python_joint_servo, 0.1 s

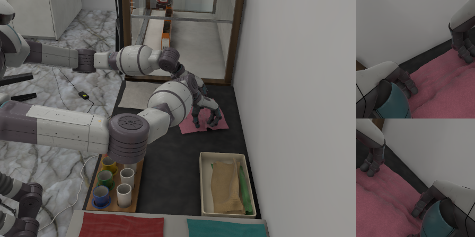R joints 112 19 -92 77 51 -62 61, 911 63 20, 1 0 -100, 99 14 1, 39, tips 22 27 153, 30 85 154, 6 86 154. L joints 83 38 -47 87 39 -72 34, 905 245 21, 2 -1 -100, -100 1 -2, 64, tips 21 -15 153, 30 -99 155, 6 -99 155. Torso joints 386. Base. Camera 483 -1104 927, 21 79 -58, 97 -22 5
right.servo_j([1.963, 0.324, -1.613, 1.341, 0.891, -1.081, 1.067])
right.gripper.move(0.039)
right.move_thumb(0.022, 0.027, 0.153)
right.move_index(0.030, 0.085, 0.154)
right.move_middle(0.006, 0.086, 0.154)
left.servo_j([1.457, 0.662, -0.814, 1.521, 0.672, -1.260, 0.599])
left.gripper.move(0.064)
left.move_thumb(0.021, -0.015, 0.153)
left.move_index(0.030, -0.099, 0.155)
left.move_middle(0.006, -0.099, 0.155)
torso.move(0.386)
base.move(0.000, 0.000, 0.000)

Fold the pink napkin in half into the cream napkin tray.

right.servo_j([1.962, 0.323, -1.614, 1.341, 0.888, -1.079, 1.069])
right.gripper.move(0.038)
right.move_index(0.030, 0.086, 0.154)
left.servo_j([1.461, 0.655, -0.814, 1.507, 0.672, -1.255, 0.593])
left.gripper.move(0.072)
left.move_thumb(0.021, -0.010, 0.153)
left.move_index(0.030, -0.102, 0.154)
left.move_middle(0.006, -0.102, 0.155)
